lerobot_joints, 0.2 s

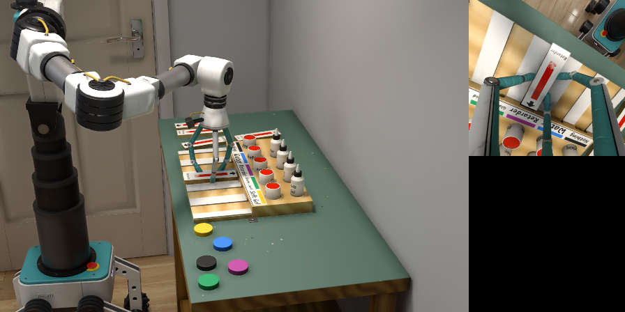R joints 76 63 -81 121 83 -91 -36, 487 -287 28, -7 0 -100, -7 100 1, 48, tips 0 -33 199, 27 14 199, -24 15 198. Torso joints 326. Base. Camera 410 -1889 842, 8 90 -43, 100 -9 -1
{"j1.pos": 76.1, "j2.pos": 62.9, "j3.pos": -81.1, "j4.pos": 121.0, "j5.pos": 83.5, "j6.pos": -90.8, "j7.pos": -36.2, "grip.pos": 27, "thumb_x.pos": 0.0, "thumb_y.pos": -33.0, "thumb_z.pos": 199.4, "index_x.pos": 26.9, "index_y.pos": 13.8, "index_z.pos": 198.8, "middle_x.pos": -23.8, "middle_y.pos": 14.7, "middle_z.pos": 198.3, "t1.pos": 326.2, "forward.pos": 0.0, "left.pos": 0.0, "turn_left.pos": 0.0}

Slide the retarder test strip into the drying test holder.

{"j1.pos": 76.2, "j2.pos": 62.0, "j3.pos": -81.1, "j4.pos": 119.7, "j5.pos": 83.5, "j6.pos": -91.0, "j7.pos": -36.7, "grip.pos": 19, "thumb_x.pos": -1.0, "thumb_y.pos": -19.4, "thumb_z.pos": 196.4, "index_x.pos": 25.1, "index_y.pos": 8.1, "index_z.pos": 197.8, "middle_x.pos": -17.7, "middle_y.pos": 2.5, "middle_z.pos": 195.9, "t1.pos": 326.2, "forward.pos": 0.0, "left.pos": 0.1, "turn_left.pos": 0.0}
